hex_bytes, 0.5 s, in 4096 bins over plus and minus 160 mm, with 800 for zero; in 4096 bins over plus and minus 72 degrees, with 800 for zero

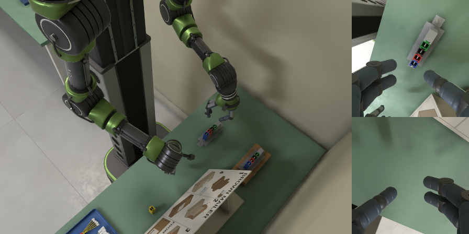R 12 1155 473, 0 100 0, -17 0 -99, 35, tips 0 -27 146, 12 26 147, -12 26 147. L 192 1081 656, -26 97 0, 89 24 -39, 36, tips 0 27 146, 12 -26 146, -12 -26 147. Base. Camera 2019, 2 86 51, 100 -2 0

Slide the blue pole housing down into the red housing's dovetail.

800800800800800800B78800800800800800800800800800800800800800800800B82800800800800800800800800800800800800
